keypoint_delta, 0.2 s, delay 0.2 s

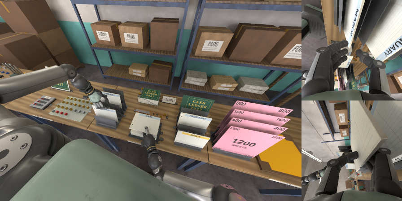R -35 686 342, -26 14 96, 4 99 -13, 0, tips 0 8 133, 23 26 147, 0 26 147, -23 25 148. L -326 575 469, 32 95 7, 9 -11 99, 20, tips 0 20 145, 23 -17 146, 0 -18 147, -23 -18 147. Base. Camera 820, 0 75 66, 100 0 0

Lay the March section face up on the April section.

R501507500499495499499496500t500508494i500489497m500489497r500489497 L461524511480496531473507525t500500500i500500500m500500500r500500500 B500500500
